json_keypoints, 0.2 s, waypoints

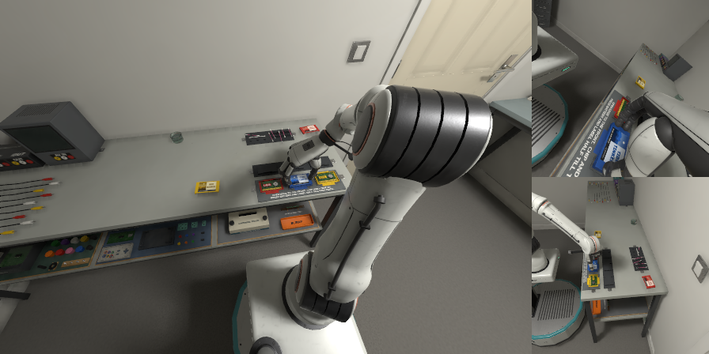R 458 -72 42, 1 0 -100, 1 100 0, 75, tips 21 16 177, 33 110 178, 9 114 178, -14 60 80, -31 60 72. Base. Camera 16 143 636, 62 -10 -78, -16 -99 0
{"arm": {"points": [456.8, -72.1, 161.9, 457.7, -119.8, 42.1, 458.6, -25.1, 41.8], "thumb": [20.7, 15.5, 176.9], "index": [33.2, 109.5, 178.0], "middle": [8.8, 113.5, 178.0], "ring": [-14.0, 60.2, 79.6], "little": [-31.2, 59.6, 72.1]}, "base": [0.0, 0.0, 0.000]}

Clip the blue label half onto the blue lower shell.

{"arm": {"points": [457.0, -72.3, 146.2, 457.2, -112.8, 26.3, 458.0, -32.5, 26.1], "thumb": [22.2, 28.3, 176.0], "index": [32.5, 104.2, 177.3], "middle": [8.7, 105.5, 176.3], "ring": [-14.5, 59.8, 79.6], "little": [-30.5, 59.3, 72.0]}, "base": [-0.1, 0.4, 0.000]}
